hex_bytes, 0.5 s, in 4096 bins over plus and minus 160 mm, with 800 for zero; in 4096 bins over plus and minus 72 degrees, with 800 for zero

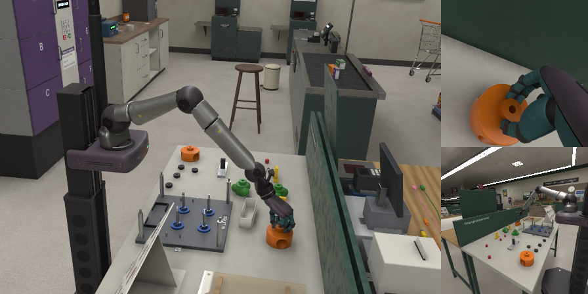R 257 899 1309, 0 100 0, 89 0 -46, 30, tips 15 22 125, 24 67 126, 6 68 125, -10 40 66, -21 39 59. Base. Camera 964, 1 40 91, 100 -4 0

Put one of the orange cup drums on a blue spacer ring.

7F07E4702800800800DFC8219407977ED7337BE7F674E7C88037FD7BB8078017DC800800800
